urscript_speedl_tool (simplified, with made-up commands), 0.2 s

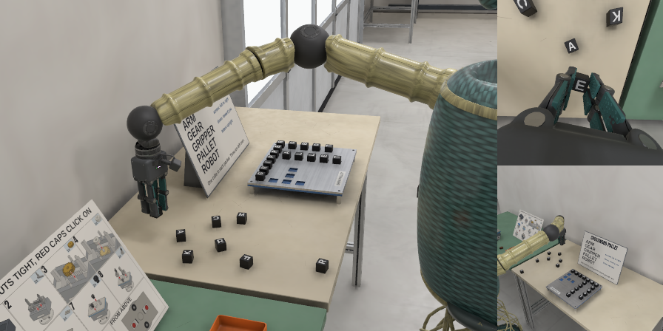R -278 721 1276, -1 100 -1, -52 -1 -85, 24. Base. Camera 833, -2 43 90, 100 4 0

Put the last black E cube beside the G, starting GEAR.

speedl(in_tool([0.068, -0.201, -0.037, 0.01, -0.02, 1.40]), a=5)
rq_move(255)
set_base([0.000, 0.000, 0.00])
